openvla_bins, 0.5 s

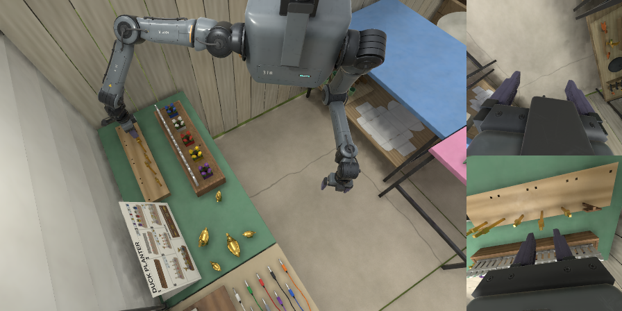R -510 -119 1344, 6 46 89, -49 -76 43, 36. L 486 157 1262, 6 46 88, -98 -13 13, 94. Base. Camera 2117, -6 -46 -89

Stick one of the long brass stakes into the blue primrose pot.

124 138 134 128 128 128 99 128 128 128 128 128 128 255 128 128 128
